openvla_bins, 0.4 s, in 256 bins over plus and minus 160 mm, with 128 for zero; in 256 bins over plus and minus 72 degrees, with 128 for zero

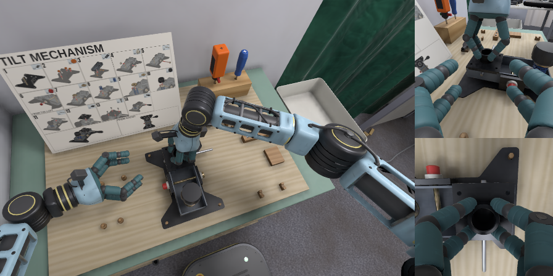R -87 45 661, -31 52 80, -32 -85 42, 15, tips 19 -16 130, 19 15 130, -19 15 130, -19 -16 130. L -201 83 579, 78 -33 53, 55 76 -34, 59, tips 19 38 131, 19 -38 131, -19 -37 132, -19 38 131. Base. Camera 692, 11 -47 -87

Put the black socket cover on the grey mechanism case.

127 128 129 128 128 128 51 128 117 131 128 144 133 128 144 133 128 112 134 128 128 128 128 128 128 136 128 128 128 128 128 128 128 128 128 128 128 128 128 128 128
